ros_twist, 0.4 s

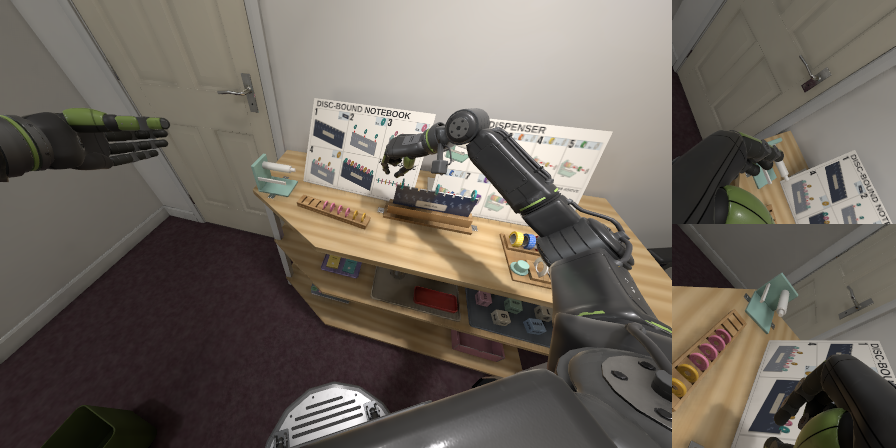R 598 -312 174, 33 -7 -94, 60 78 15, 4, tips 15 33 124, 16 60 125, 6 44 74, -10 41 65, -22 39 59. L 522 171 389, 39 -90 -20, -83 -44 34, 96, tips 15 12 123, 21 -106 124, 4 -106 125, -13 -107 122, -28 -104 102. Base. Camera 100 -20 545, 67 -17 -73, -24 -97 0

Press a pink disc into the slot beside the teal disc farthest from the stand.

right_twist: {linear: {x: 0.013, y: 0.177, z: -0.102}, angular: {x: -0.13, y: -0.16, z: -0.17}}
right_gripper: {position: 0.004}
right_thumb: {thumb_x: 0.000, thumb_y: 0.000, thumb_z: 0.000}
right_index: {index_x: 0.000, index_y: 0.000, index_z: 0.000}
right_middle: {middle_x: 0.000, middle_y: 0.000, middle_z: 0.000}
right_ring: {ring_x: 0.000, ring_y: -0.002, ring_z: 0.002}
right_little: {little_x: 0.000, little_y: 0.000, little_z: 0.000}
left_twist: {linear: {x: 0.000, y: 0.001, z: 0.000}, angular: {x: 0.00, y: 0.00, z: 0.00}}
left_gripper: {position: 0.096}
left_thumb: {thumb_x: 0.000, thumb_y: 0.000, thumb_z: 0.000}
left_index: {index_x: 0.000, index_y: 0.000, index_z: 0.000}
left_middle: {middle_x: 0.000, middle_y: 0.000, middle_z: 0.000}
left_ring: {ring_x: 0.000, ring_y: 0.000, ring_z: 0.000}
left_little: {little_x: 0.000, little_y: 0.000, little_z: 0.000}
cmd_vel: {linear: {x: 0.000, y: 0.000}, angular: {z: 0.000}}
